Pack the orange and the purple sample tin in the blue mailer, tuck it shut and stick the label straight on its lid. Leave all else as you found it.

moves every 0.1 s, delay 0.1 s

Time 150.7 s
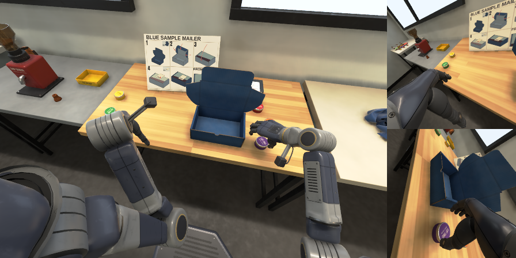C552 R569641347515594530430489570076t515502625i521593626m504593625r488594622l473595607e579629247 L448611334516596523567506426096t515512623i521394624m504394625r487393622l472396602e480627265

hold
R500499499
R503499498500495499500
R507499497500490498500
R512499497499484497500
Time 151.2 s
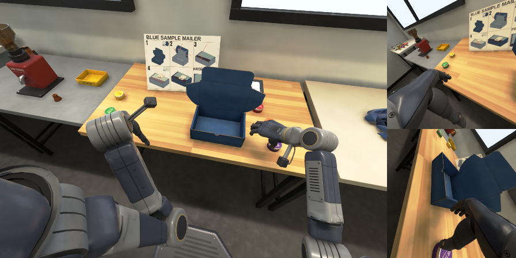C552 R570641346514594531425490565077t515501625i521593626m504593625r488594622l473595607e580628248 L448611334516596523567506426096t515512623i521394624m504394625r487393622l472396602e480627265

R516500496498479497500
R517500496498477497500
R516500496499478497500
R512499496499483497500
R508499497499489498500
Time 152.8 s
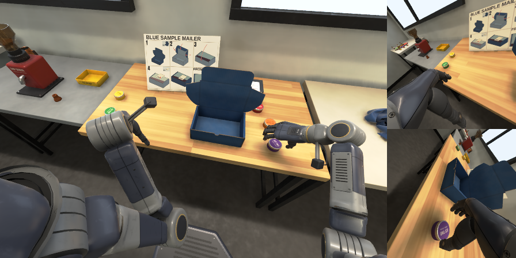C552 R585641344514594530413497549077t515501625i521593626m504593625r488594622l473595607e590622250 L448611334516596523567506426096t515512623i521394624m504394625r487393622l472396602e480627265

hold
hold
R501509502
R503517504t500503500i500497500m500496500r500496500l500497501
R504520505i500496500r500495500
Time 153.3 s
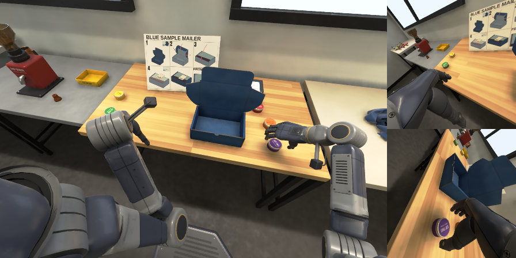C552 R587642344515594530414497552077t515501625i521593626m504593625r488594622l473595607e589623250 L448611334516596523567506426096t515512623i521394624m504394625r487393622l472396602e480627265

R503519505t500503500i500496500
R502517505t500504500
R502514504t500501500m500499500
R501508502t500505500i500498500m500498500
Rt500499500i500500499m500499500l500499501
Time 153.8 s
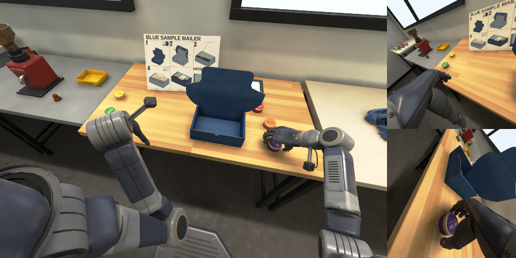C552 R588653347515594530414497551069t515505625i521589626m504589625r488590622l473592608e588623250 L448611334516596523567506426096t515512623i521394624m504394625r487393622l472396602e480627265

Ri500501500
Rt500503500i500497500m500496500r500496500l500494501
Rt500510500i500487500m500488500r500488500l500488500
Rt500510500i500488500m500488500r500488500
Rt500509500i500495500m500495500r500495500
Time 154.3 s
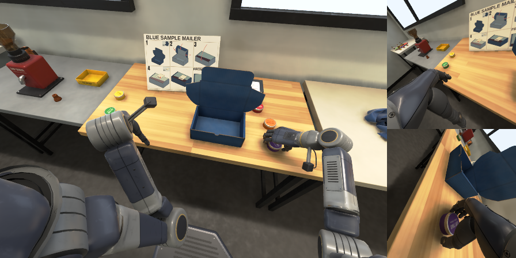C552 R588653348515594530414497551054t515512625i521580625m504581625r488582622l473580611e588623250 L448611334516596523567506426096t515512623i521394624m504394625r487393622l472396602e480627265

Rt500501500r500495500l499499499
Rt501509499i500495499m500499499l500498500
Rt501516498i500490499m500495499
Rt501519497i500489499
Rt501520496i499487498m500492498r500498500l500498500
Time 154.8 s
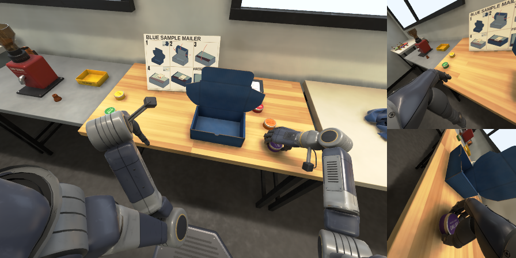C552 R588653348515594530414497551050t515514625i521579625m504579625r488575622l473577609e588623250 L448611334516596523567506426096t515512623i521394624m504394625r487393622l472396602e480627265

Ri499486498r500496500l500497500
Rm500491499l500497500
hold
hold
hold
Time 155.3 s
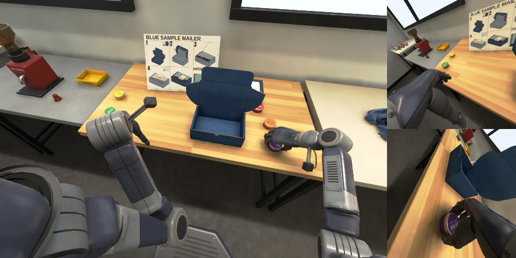C552 R588653348515594530414497551049t515514624i521578625m504578626r488571622l473573609e588623250 L448611334516596523567506426096t515512623i521394624m504394625r487393622l472396602e480627265

hold
R500498499
hold
hold
hold
R499490500
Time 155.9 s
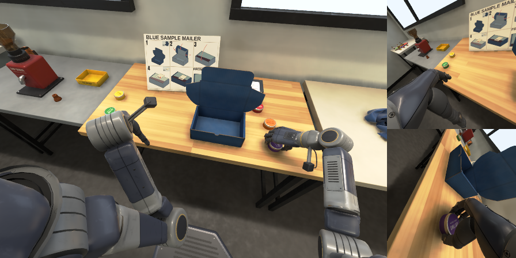C552 R589653348515594530414497551049t515514624i521578625m504578626r488571622l473573609e588623250 L448611334516596523567506426096t515512623i521394624m504394625r487393622l472396602e480627265

R496481501500499500500
R488474506500497500500
R479470510500495500500t500521497m501493498
R472467514500493500500
R467467517500492500500
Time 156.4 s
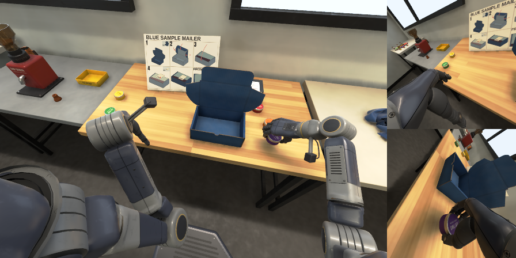C552 R582641351513594531412497547049t515514624i521578625m504578626r488571622l473573609e590620255 L448611334516596523567506426096t515512623i521394624m504394625r487393622l472396602e480627265

R463471518500492500500e506482527
R460477518500492500500e502483527
R457485518501492500500t501520497i500488498e496486527
R455491519501492500500
R454497518500493500500
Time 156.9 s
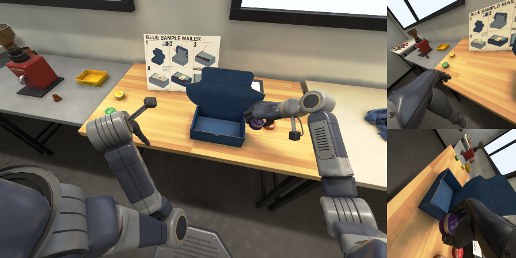C552 R558629362509594532405498531049t515514624i521578625m504578625r488571622l473573609e591611272 L448612334516596523567506426096t515512623i521394624m504394625r487393622l472396602e480627264

R453501518500494501500
R455503516500494501500
R460502515501494500500
R469501511501496500500
R479500507501497500500
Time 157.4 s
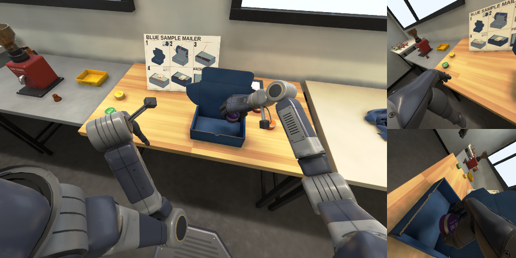C552 R536630371505594533402498521049t515514624i521578625m504578625r488571622l473573609e582606283 L448612334516596523567506426096t515512623i521394624m504394625r487393622l472396602e480627264

R490500503
hold
hold
hold
hold
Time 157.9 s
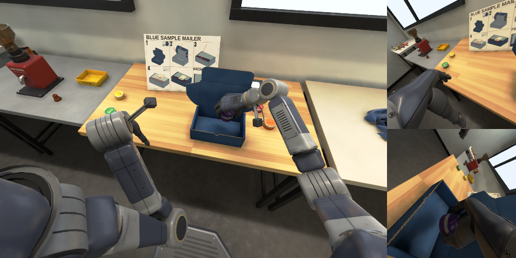C552 R534631372504594533402497520049t515514624i521578625m504578625r488571622l473573609e581606284 L448612334516596523567506426096t515512623i521394624m504394625r487393622l472396602e480627264

hold
R501499498t502519497
hold
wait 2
R499509500
R498520501
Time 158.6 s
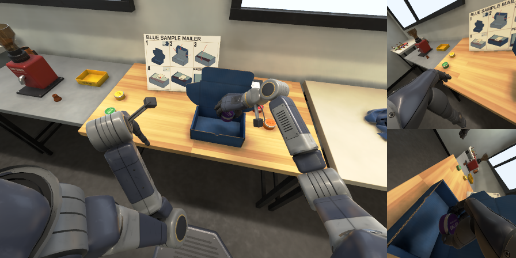C552 R534631372504594533402497520049t515514624i521578625m504578625r488571622l473573609e581606284 L448612334516596523567506426096t515512623i521394624m504394625r487393622l472396602e480627264

R498531502
R498535503
R499533503e496505498
R499526502
R500519501
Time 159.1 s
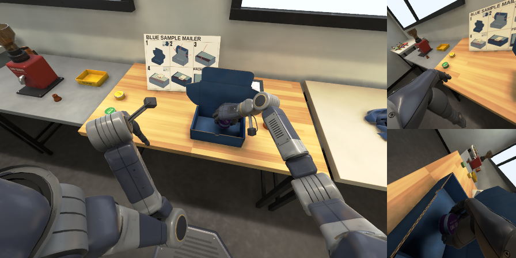C552 R533646373504594533402497520049t515514624i521578625m504578625r488571622l473573609e578610282 L448612334516596523567506426096t515512623i521394624m504394625r487393622l472396602e480627264

R500513500t501515498i499491499m500495499
R500506498t500505500i500497500m500498500
Rt500499500i500501500m500501500r500501500l500501500
Rt500498500i500502500m500502500r500503500l500503500
Rt500497500i500503500m500503500r500504500l500504500
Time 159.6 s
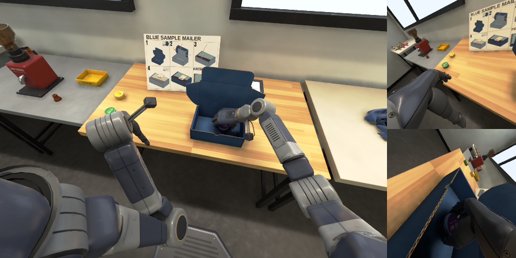C552 R533653373504594533402497520051t515513625i521579626m504578626r488571622l473573609e577611281 L448611334516596523567506426096t515512623i521394624m504394625r487393622l472396602e480627264

Rt500496500i500504500m500504500r500505500l500505500
R500497499t500493500i500508500m500509500r500513500l500515500
R500489498m500507500r500513500
R500479498t500497500r500510500
R499470497
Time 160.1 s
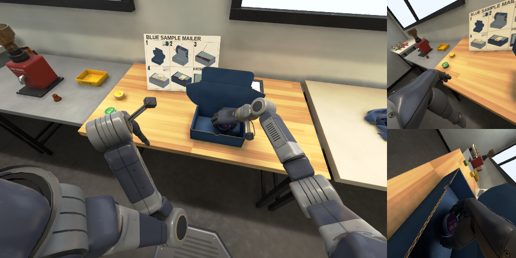C552 R533651373504594534402497520067t515506625i521587626m504587626r488584622l472589609e578611281 L448611334516596523567506426096t515512623i521394624m504394625r487393622l472396602e480627264

R501463494t500496500i500504500m500504500r500506500l500504498
R512463489500502500500t500495500i500505500m500505500r500506500l500505498
R525469484500505500500
R536480480500507500500
R543489478500508500500e519508476
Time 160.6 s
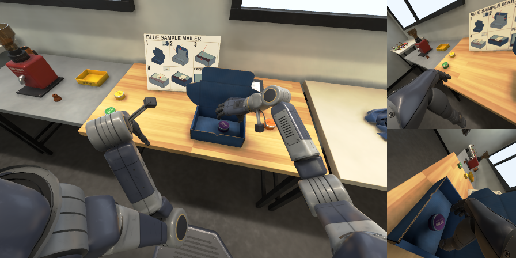C552 R541632368506594534403497524077t515500625i521593626m504593626r487594622l473592608e585610277 L449611334516596523567506426096t515512623i521394624m504394625r487393622l472396602e480627264

R546494479500509500500e518509474
R547496481501509500500e514508476
R548500488500509500500
R548505497500509499500
R546511508500508499500
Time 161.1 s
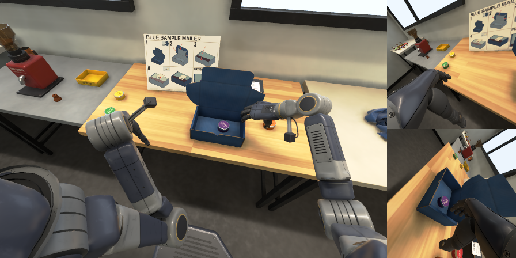C552 R564630360511594534408497539078t515500625i521593626m504593626r488594622l473593608e591614267 L448611334516596523567506426096t515512623i521394624m504394625r487393622l472396602e480627265

R543515517501507500500
R537517524501506500500
R530517526500504499500
R520513521500503499500
R512508514501502499500
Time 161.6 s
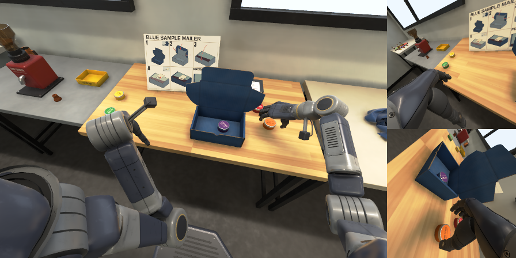C552 R587639371515594532413497550078t515500625i521593626m504593626r488594622l473593608e594608272 L448611334516596523567506426096t515512623i521394624m504394625r487393622l472396602e480627264

R505504507
hold
hold
R499499499
R499501500
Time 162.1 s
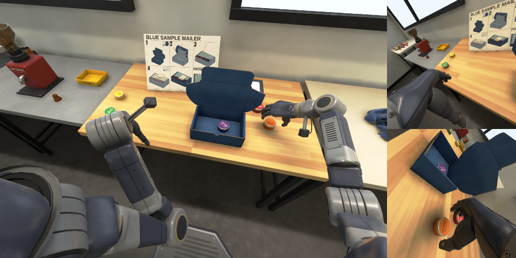C552 R590641374516593532414497551078t515500625i521593626m504593626r488594622l473593608e594607273 L448611334516596523567506426096t515512623i521394624m504394625r487393622l472396602e480627264

R500508503
R501515506t500503500i500496500m500496500r500497500l500498501
R502518508t500504500r500496500
R503518507t500504500
R502517505t500505500i500498500
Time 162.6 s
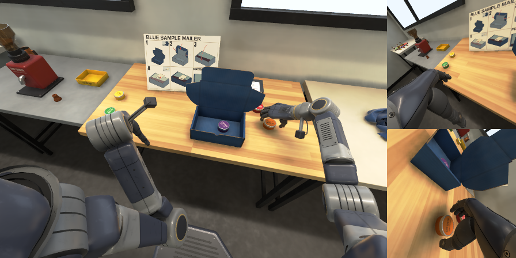C552 R591649377516593532414497551071t515503625i521589626m504589626r488590622l473591609e592606276 L448611334516596523567506426096t515512623i521394624m504394625r487393622l472396602e480627264

R502514504t500502500i500499500
R500507502t500506500i500497500m500498499
R500501500t499499500i500501500m500500499
Ri500501500
Rt500503500i500496500m500496501r500497500l500496501
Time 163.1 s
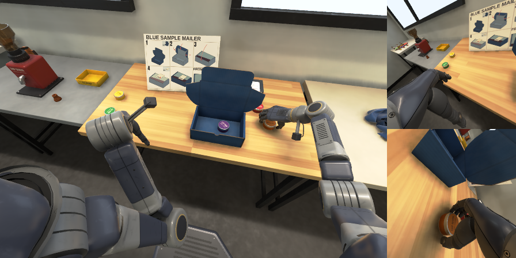C552 R592653379516593532414497551068t515506625i521588626m504589625r488590622l473591609e591606277 L448611334516596523567506426096t515512623i521394624m504394625r487393622l472396602e480627264

Rt500511500i500489500m500488501r500489500l500488501
Ri500489500m500488500r500489500l500489500
Rt500501500i500499500m500499500l500495499
Rt500507499i500498499m500500499r500496500l500499499
Rt501515498i499494499m500498499
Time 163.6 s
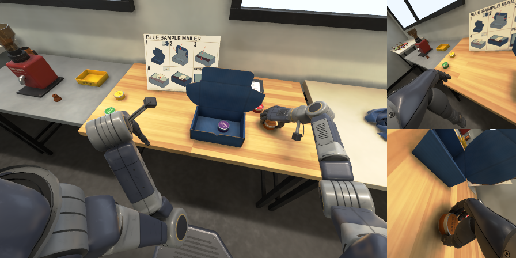C552 R592653379516593532414497551053t515512625i521581626m504580626r488579622l473579609e591606277 L448611334516596523567506426096t515512623i521394624m504394625r487393622l472396602e480627264

Rt501519497i499490499m500495499
hold
R499499499t501518497i500486499m500492499r500496500l500497500
Rt501518497i500486498m500491499
hold
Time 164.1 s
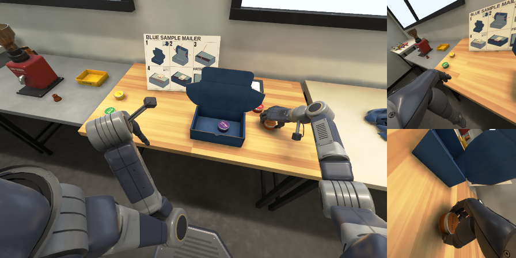C552 R592653379516593532414497551049t515516624i521580625m504580625r488574622l473576609e591606277 L448611334516596523567506426096t515512623i521394624m504394625r487393622l472396602e480627264

hold
hold
hold
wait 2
R497489498
R495480495500501500500
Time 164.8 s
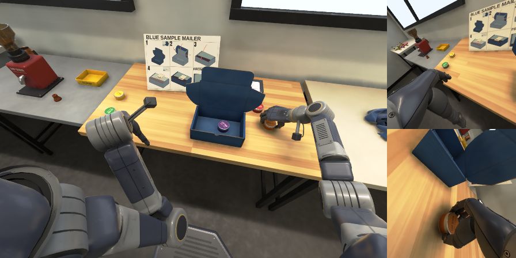C552 R591652378516593532414497551049t515515624i521579625m504579626r488573622l473576609e591606277 L448611334516596523567506426096t515512623i521394624m504394625r487393622l472396602e480627264

R488475486500502500500e507507486
R479474476500502500500
R473474469500502500500
R470474466500503500500
R466475467500504500500
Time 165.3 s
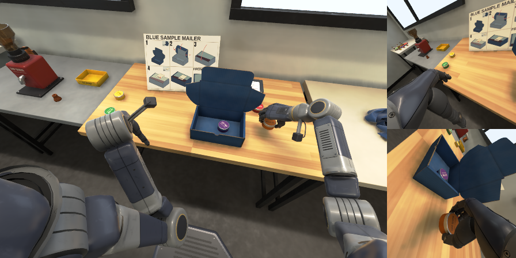C552 R581638366518593532416497555049t515515624i521579625m504579626r488573622l473576609e592614265 L448611334516596523567506426096t515512623i521394624m504394625r487393622l472396602e480627265

R462477471500504500500
R456480479499503500500
R452485488499503500500
R449491498500503500500t500520496m501493498
R448495507500503501500
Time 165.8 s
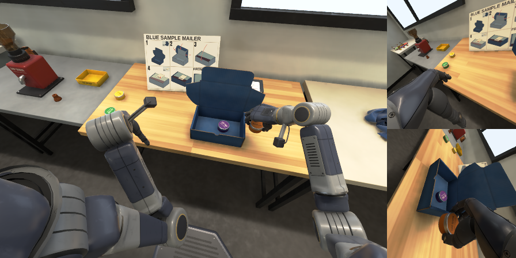C552 R560629356520593531420497560049t515515624i521579625m504579626r488573622l473576609e588619262 L448611334516596523567506426096t515512623i521394624m504394625r487393622l472396602e480627265

R449498513500502501500e489493522
R450501516500502500500e488491525
R451502517500502500500e484490526
R451501517500502500500e481490526
R453501517501502500500e480489525
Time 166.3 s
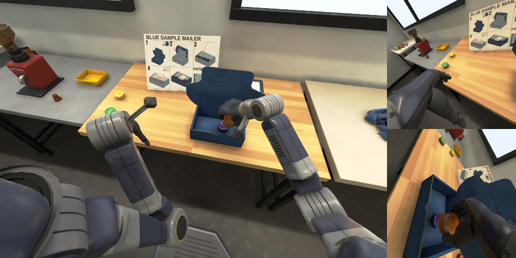C552 R533630364521593529423498563049t514515624i522579625m504579625r488573622l473576609e580616274 L448612334516596523567506426096t515512623i521394624m504394625r487393622l472396602e480627264

R456502515501502500500e480490523
R466501511
R478500507501501501500
R490499503
R497499499500500500500
